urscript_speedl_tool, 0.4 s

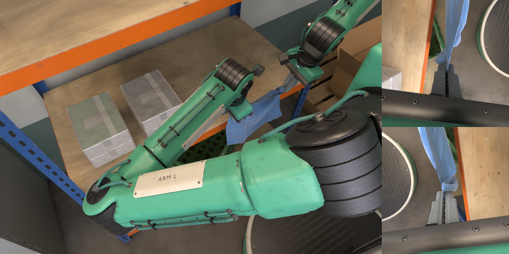R 258 654 609, -23 97 8, -47 -18 86, 2. L 80 651 505, 7 97 24, 50 17 -85, 2. Camera 1412, -6 81 58, 100 7 0

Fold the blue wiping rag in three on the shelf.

speedl(in_tool([0.015, 0.014, -0.083, 0.00, 0.00, 0.00]), a=5) # right
rq_move(254) # right
speedl(in_tool([0.014, -0.017, -0.084, 0.00, 0.00, 0.00]), a=5) # left
rq_move(255) # left
